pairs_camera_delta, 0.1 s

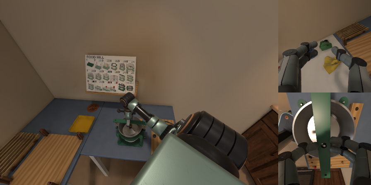R -69 221 790, 1 76 65, 9 -64 76, 24, tips 0 -22 129, 12 19 131, -12 18 131. L -584 443 298, -91 11 40, 36 -25 90, 32, tips 0 25 145, 12 -24 147, -12 -24 147. Base. Head -48 40. Camera 896, 0 -76 -64

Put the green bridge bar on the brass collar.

R: position x=+0 y=+2 z=+2 grip=-15 thumb thumb_x=+0 thumb_y=+5 thumb_z=-2 index index_x=+0 index_y=-5 index_z=-2 middle middle_x=+0 middle_y=-5 middle_z=-3 | L: position x=+0 y=+0 z=+0 grip=+1 thumb thumb_x=+0 thumb_y=+1 thumb_z=+0 index index_x=+0 index_y=+0 index_z=+0 middle middle_x=+0 middle_y=-1 middle_z=+0 | base forward=+0 left=+0 turn_left=+0.0
